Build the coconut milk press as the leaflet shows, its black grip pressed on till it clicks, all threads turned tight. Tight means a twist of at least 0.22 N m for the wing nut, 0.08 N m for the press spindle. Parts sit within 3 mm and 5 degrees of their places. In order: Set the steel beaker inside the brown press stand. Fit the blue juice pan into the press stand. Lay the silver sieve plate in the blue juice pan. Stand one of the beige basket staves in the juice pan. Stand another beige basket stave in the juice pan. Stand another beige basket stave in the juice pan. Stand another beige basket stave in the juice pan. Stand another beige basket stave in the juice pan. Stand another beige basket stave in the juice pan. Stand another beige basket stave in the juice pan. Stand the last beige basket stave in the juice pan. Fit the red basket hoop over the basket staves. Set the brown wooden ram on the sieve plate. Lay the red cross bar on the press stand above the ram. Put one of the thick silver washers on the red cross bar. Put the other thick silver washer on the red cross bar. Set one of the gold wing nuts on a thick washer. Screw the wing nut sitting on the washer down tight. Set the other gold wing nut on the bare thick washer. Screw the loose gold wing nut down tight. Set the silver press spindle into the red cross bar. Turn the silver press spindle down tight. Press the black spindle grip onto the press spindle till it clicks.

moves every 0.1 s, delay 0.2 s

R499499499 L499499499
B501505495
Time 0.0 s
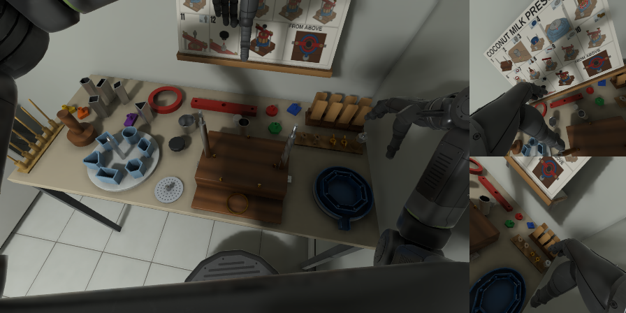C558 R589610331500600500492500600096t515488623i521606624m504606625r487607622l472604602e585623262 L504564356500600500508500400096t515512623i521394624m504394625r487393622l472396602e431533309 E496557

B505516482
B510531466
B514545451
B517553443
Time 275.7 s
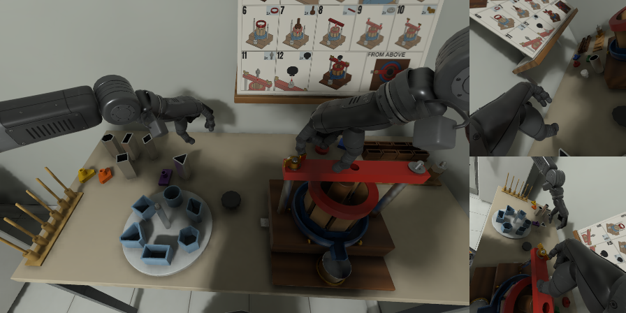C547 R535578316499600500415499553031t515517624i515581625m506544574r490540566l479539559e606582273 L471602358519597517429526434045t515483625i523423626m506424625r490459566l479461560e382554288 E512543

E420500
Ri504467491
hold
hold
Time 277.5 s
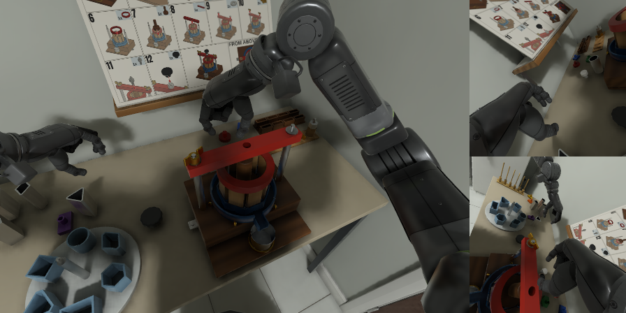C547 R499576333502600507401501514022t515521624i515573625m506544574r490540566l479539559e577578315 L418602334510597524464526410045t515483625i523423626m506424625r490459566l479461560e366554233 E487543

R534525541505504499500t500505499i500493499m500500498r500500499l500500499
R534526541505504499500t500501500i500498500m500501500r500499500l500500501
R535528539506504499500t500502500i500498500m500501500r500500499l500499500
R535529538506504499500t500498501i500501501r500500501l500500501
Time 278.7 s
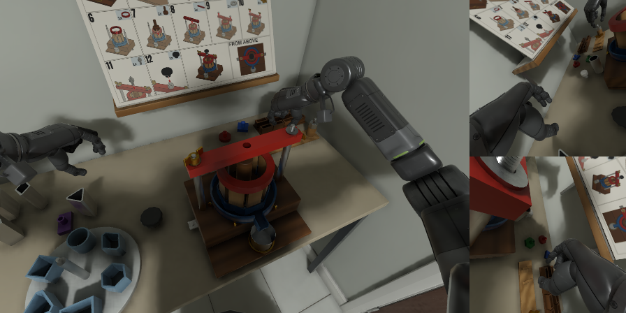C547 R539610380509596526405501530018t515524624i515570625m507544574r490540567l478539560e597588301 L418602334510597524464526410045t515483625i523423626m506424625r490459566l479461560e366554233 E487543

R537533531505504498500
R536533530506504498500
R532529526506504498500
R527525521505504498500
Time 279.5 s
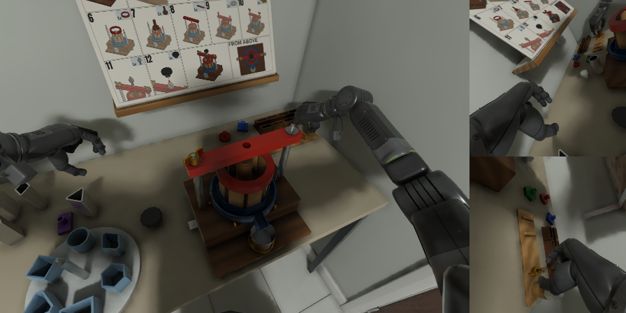C547 R565634401516592536408500539018t515524624i515570625m507544574r490540566l478539560e594592301 L418601334510597524464526410045t515483625i523423626m506424625r490459566l479461560e366554232 E487543

R500499500501500500500
hold
R500499499
R500502499
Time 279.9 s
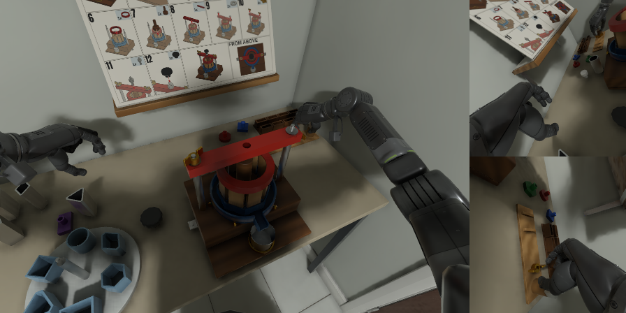C547 R566635402516591537408500540018t515524624i515570625m507544574r490540566l478539560e593592302 L418601334510597524464526410045t515483625i523423626m506424625r490459566l479461560e366554233 E487543

R499509498500501500500
R498514498500502500500
R498516498
R499511499
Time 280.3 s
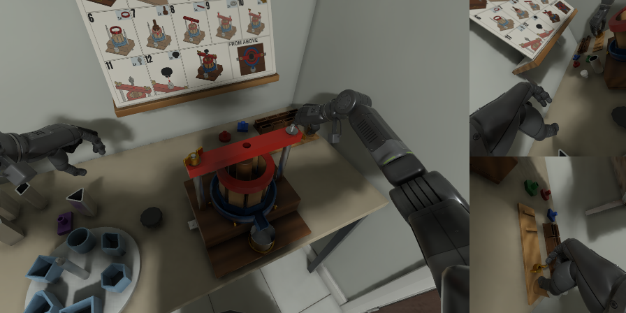C547 R565637402517591537409500541018t515524624i515570625m507544574r490540566l478539560e593593301 L418602334510597524464526410045t515483625i523423626m506424625r490459566l479461560e366554233 E487543

R500505499
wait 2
Rt500505500i500495500
Rt500511500i501490500
Rt500509500
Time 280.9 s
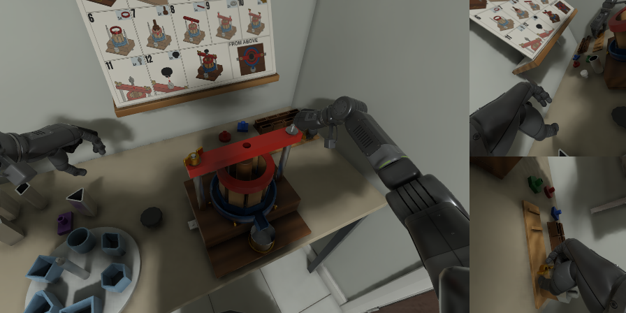C547 R565641402517591537409500541018t515524624i515570625m507544574r490540566l478539560e592595301 L418602334510597524464526410045t515483625i523423626m506424625r490459566l479461560e366554233 E487543

Rt501505499i501496499l500500499
Rt501504498i501496498m500500497r500500497l501500497
Rt501506498i501494498
Rm500500497r500500497
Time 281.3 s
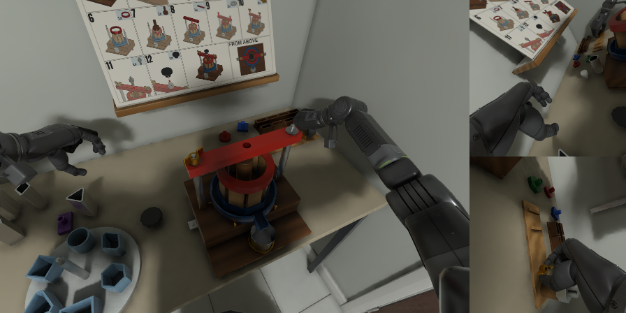C547 R565641402517591537409500541008t515530625i515564626m507544574r490540566l478539560e592594301 L418602334510597524464526410045t515483625i523423626m506424625r490459566l479461560e366554233 E487543

Rm500500497r500500497l500500498
Ri500495499m500500497l500500498
Rm500500497r500501498
Rt500505499l500501498
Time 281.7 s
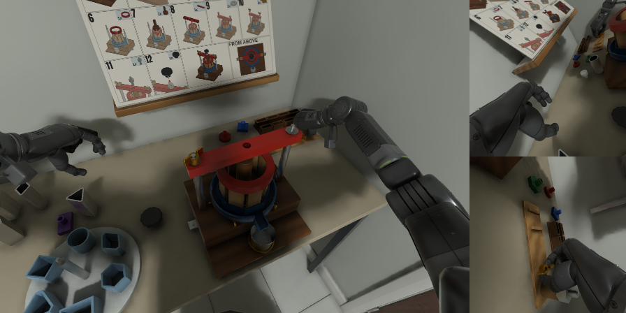C547 R565641402517591537409500541007t515531624i516563625m507544570r490540562l479539557e592595301 L418602334510597524464526410045t515483625i523423626m506424625r490459566l479461560e366554233 E487543

hold
hold
R499499500
hold
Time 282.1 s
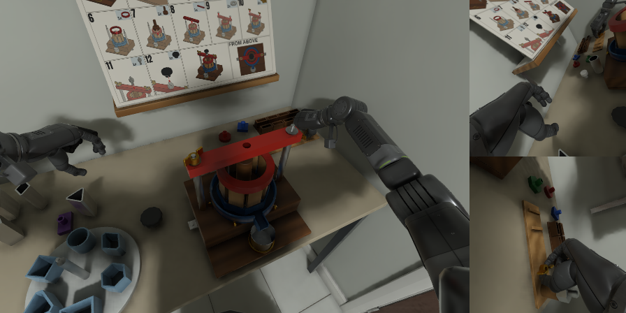C547 R565641402517591537409500541008t515531624i515563625m507544568r490541560l479540554e592595301 L418602334510597524464526410045t515483625i523423626m506424625r490459566l479461560e366554233 E487543

hold
hold
R500490499
R499480498t501506499i501495499m500500499r500501499
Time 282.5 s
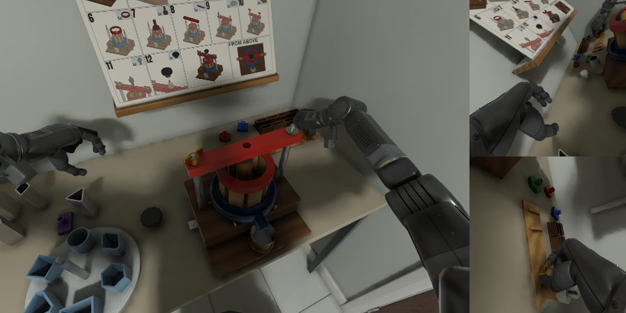C547 R565641402517591537409500541008t515531624i515563625m507544567r490541560l479540554e592594301 L418602334510597524464526410045t515483625i523423626m506424625r490459566l479461560e366554233 E487543

R497466495
R493458490500499500500t501505499
R487452482500498500500
R481450475500497500500
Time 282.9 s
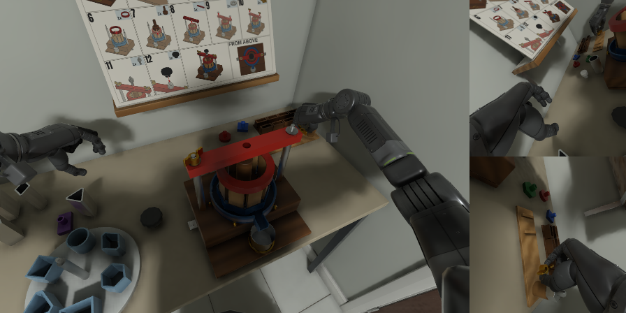C547 R564633401517591537409500541007t515531624i516563625m507544567r490542559l479540554e593593301 L418602334510597524464526410045t515483625i523423626m506424625r490459566l479461560e366554232 E487543

R477451470500497499500e518488494
R476452467500497499500t501506499i501493499
R475455465t501507498i501492498m500500499r499500499l500500499
R475455464499498500500t501508498i501491498m500500498r499501498l500501498
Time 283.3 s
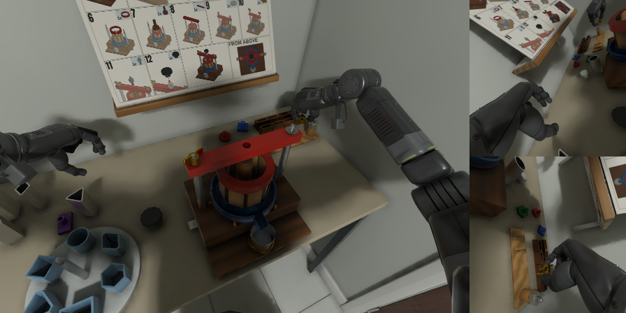C547 R556614392517591538408501538007t515531624i516563625m507544567r490542559l479540554e600589299 L418601334510597524464526410045t515483625i523423626m506424625r490459566l479461560e366554232 E487543

R475456464499497500500t501510497i501490497m500501498
R476456462499497500500t501511497i501489497m500501498r500501498
R477457460499497500500m500501498l500500499
R478458458
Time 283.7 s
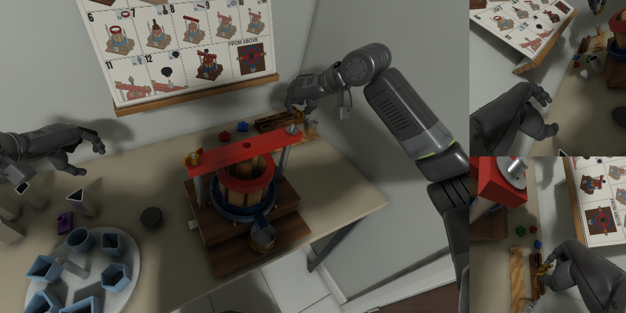C547 R546596378516591538406502535007t515532624i515563626m507545565r490543558l478541552e604584298 L418601334510597524464526410045t515483625i523423626m506424625r490459566l479461560e366554233 E487543

R480460457499497500500i502489496r500500499
R482462455499497500500
R486467453500497501500
R489474454500497501500
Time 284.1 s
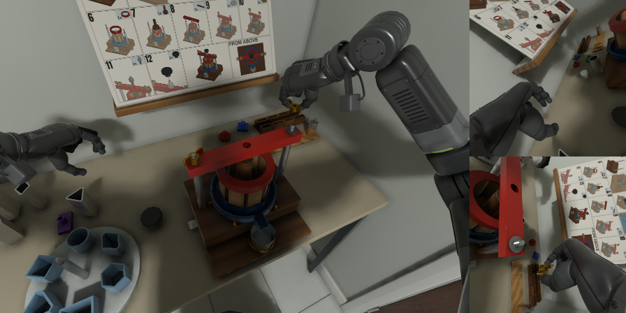C547 R538581361515591538405502532007t515532624i515562625m507545563r490543556l478541551e605579300 L418601334510597524464526410045t515483625i523423626m506424625r490459566l479461560e366554233 E487543

R493484459500497502500
R495494468500497501500
R498504480500498501500
R499510490t501507498i501493498
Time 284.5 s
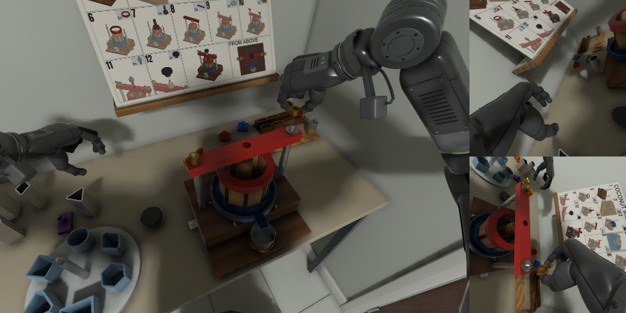C547 R534572345512591540404501528007t515532624i516562625m507545563r490543556l478541551e606576300 L418601334510597524464526410045t515483625i523423626m506424625r490459566l479461560e366554233 E487543

R500509497t500504499i500496499m500499501
Rm500499502r500500501l501500501
Rm500499503r500499502l501500502
Rl501499502
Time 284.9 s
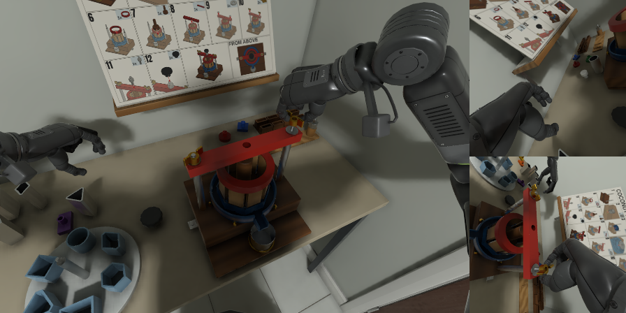C547 R533575341511591540404500527008t515531624i515563625m507545563r490543556l478541551e609577297 L418601334510597524464526410045t515483625i523423626m506424625r490459566l479461560e366554233 E487543

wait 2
R501500499499500501500
R501500500498500501500
R501501500498500501500
R500501500
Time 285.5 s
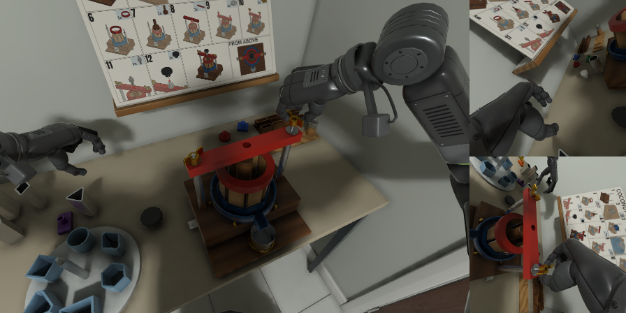C547 R533575341511591539404500527007t515531624i515563625m507544566r490542558l479540553e609577297 L418601334510597524464526410045t515483625i523423626m506424625r490459566l479461560e366554233 E487543

R500502499499500501500
R501503499
R501504499
R501505499
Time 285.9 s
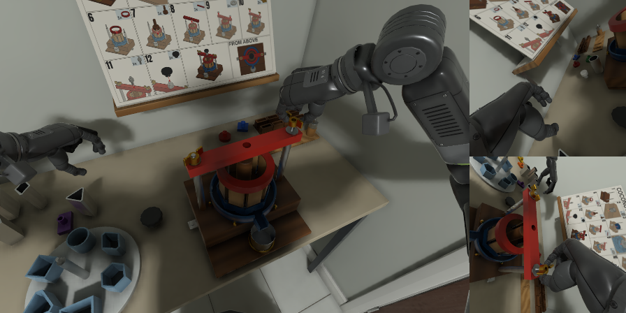C547 R533576341510592537404499527007t515531624i515563625m507544566r490542558l479540553e609578297 L418601334510597524464526410045t515483625i523423626m506424625r490459566l479461560e366554233 E487543

R500504500
R500504500
R500504499
R500498499t501508498i501494499
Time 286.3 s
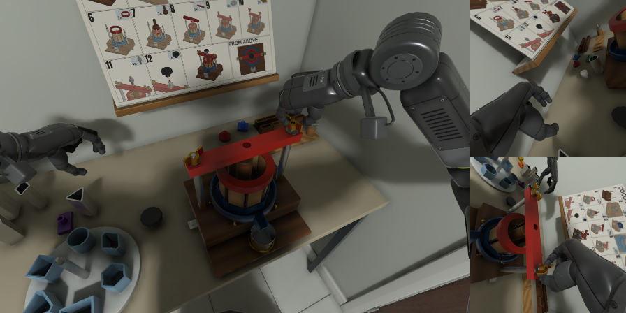C547 R533578341509592537404499527007t515531624i515563625m507544566r490542558l479540553e609579296 L418601334510597524464526410045t515483625i523423626m506424625r490459566l479461560e366554233 E487543

hold
Rm500500499l500501500
Rr500501499
hold
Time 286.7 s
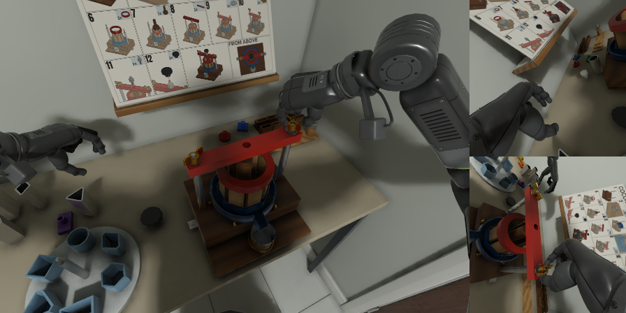C547 R533578341509592537404499527007t515531624i515562625m507544566r490542558l479540553e609579296 L418601334510597524464526410045t515483625i523423626m506424625r490459566l479461560e366554233 E487543

hold
Rt500505499i500497499
Rt500501500i500499500
Rt500499500i500501500r500499500
Rt500499500i500502500
Rt500498500i500502500
Rt500498500i500503500
Rt500497500
Rt500499500i500502500m500500502r500500502l500499501
Rm500499506
Rm499500506r500497504l501498503
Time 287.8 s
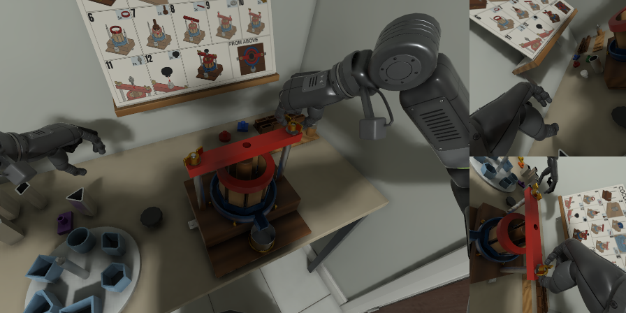C547 R533578341509592537404499527014t515527625i515566626m507544565r490542558l478541553e609579296 L418601334510597524464526410045t515483625i523423626m506424625r490459566l479461560e366554233 E487543

R501499501499500500500t500497500i499504500m499500502r500498504l501498503
R503497505495500501500t500491500i499509500m500500502l501498503
R506496508491500502500t500490500i500510500m500500502r500500502l500500502
R513496510489500503500r500500502l500500502
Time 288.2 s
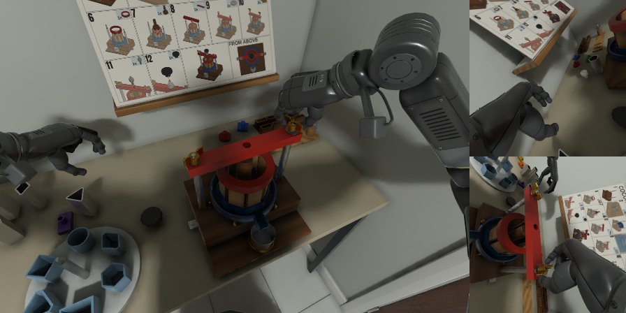C547 R533578342509593536404499527016t515525625i515569626m506544570r490539563l479539556e609579296 L418601334510597524464526410045t515483625i523423626m506424625r490459566l479461560e366554233 E487543

R519497507489500503500m500500503
R525498501489500503500l500500502
R525498492489500503500i499497500r500501501
R521499484489500503500r500501501
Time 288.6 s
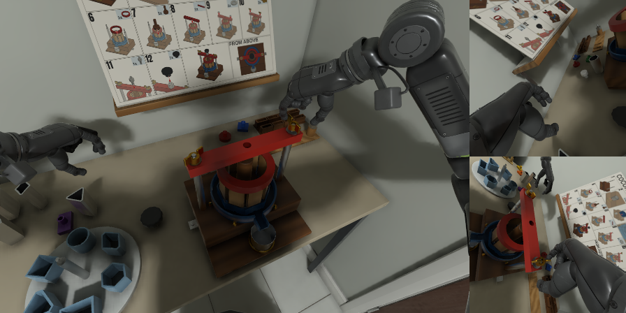C547 R538577344506597522404499527030t515517625i515580626m506543573r490539565l479538558e609578297 L418601334510597524464526410045t515483625i523423626m506424625r490459566l479461560e366554233 E487543

R511499479489500503500i500494499
R499499478489500502500i502493499
R487499480490499502500
R478499490i502498500
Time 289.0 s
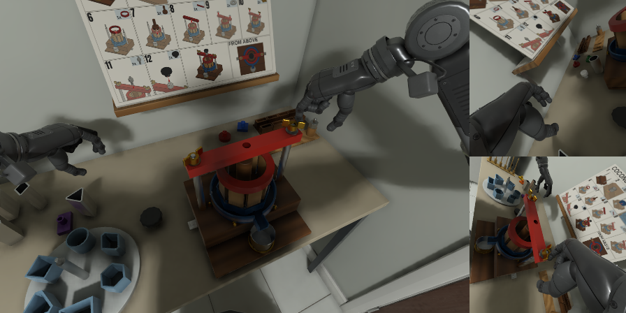C547 R545577339501600507404499528029t515516625i513578625m507543574r490540566l478539560e613576292 L417601334510597524464526410045t515483625i523423626m506424625r490459566l479461560e365554232 E487543

R476500501
R480501512i501503501
R489501519i500505501
R501500522500500500500i499507501
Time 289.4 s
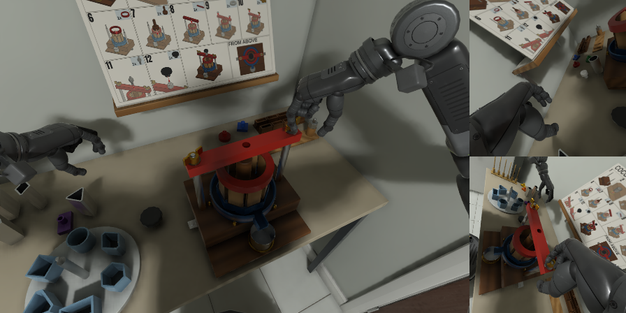C547 R538577336500600501404500527026t515516625i516571624m507543574r490540566l478539560e610577296 L417601334510597524464526410045t515483625i523423626m506424625r490459566l479461560e366554233 E487543

R512500520i499507501
R520500512
R523500502i498502500
R521500490i498499499
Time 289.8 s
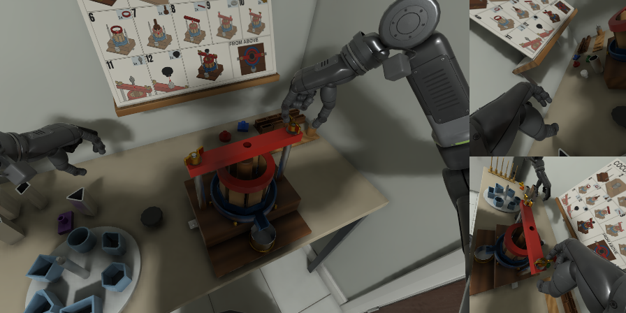C547 R539577344500600500404500527030t515516625i516580626m507543574r490540566l478539560e607577299 L418601334510597524464526410045t515483625i523423626m506424625r490459566l479461560e366554233 E487543

R514499481i499496499
R503499477i500493499
R492499478i501492500
R481499481i502494500
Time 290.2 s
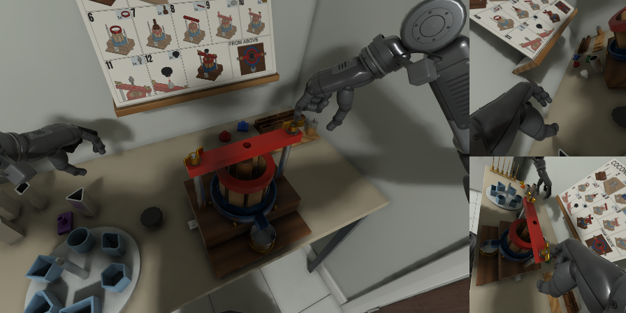C547 R546577340500600501404500528032t515516625i513583625m507543574r490540566l478539560e612577294 L418601334510597524464526410045t515483625i523423626m506424625r490459566l479461560e366554232 E487543

R477499491
R477500504
R482501514i501504501
R491501520i500506501
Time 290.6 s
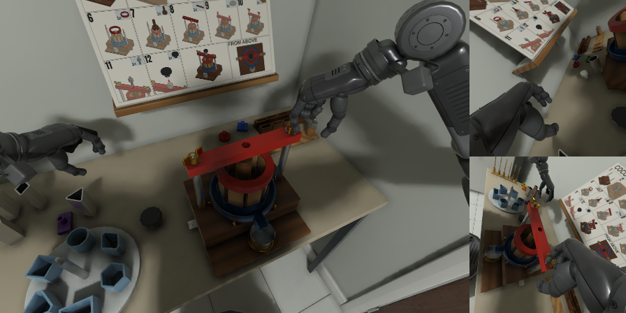C547 R539577336500600501404500527026t515516625i515572625m507543574r490540566l478539560e611577295 L417601334510597524464526410045t515483625i523423626m506424625r490459566l479461560e365554233 E487543

R503501523i499509501
R514501519i499507501
R521500511i499505500
R523499499i499501500
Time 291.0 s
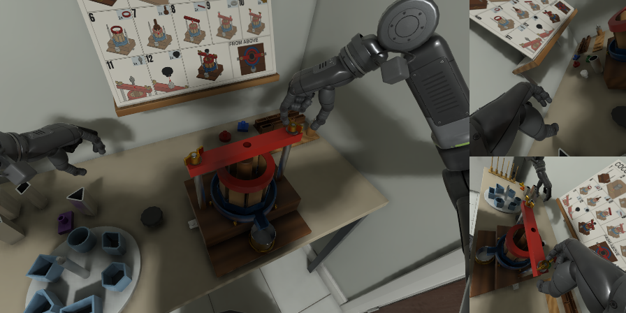C547 R538578343500600500404500527029t515517625i516577625m507543574r490540566l478539560e607578299 L418601334510597524464526410045t515483625i523423626m506424625r490459566l479461560e366554233 E487543

R519499488
R511499479i499495500
R501499476i500493500
R489499478i502492500
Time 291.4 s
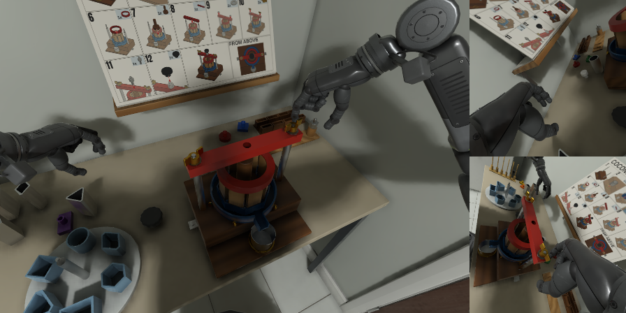C547 R545578342500600501404500527032t515516625i514584626m507543574r490540566l478539560e611577295 L418601334510597524464526410045t515483625i523423626m506424625r490459566l479461560e366554233 E487543

R480500483i502495500
R476500495
R477500507
R484500517i501504500
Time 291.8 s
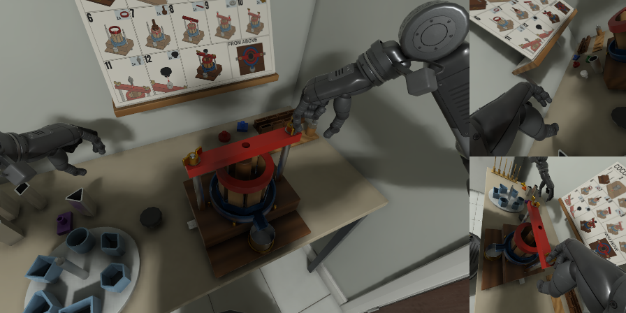C547 R541578335500600501404500528027t515516625i515573625m507543574r490540566l478539560e612577293 L417601334510597524464526410045t515483625i523423626m506424625r490459566l479461560e365554233 E487543

R494500522i500506500
R507500522i499507500
R516500517i498506501
R522499507i498504500
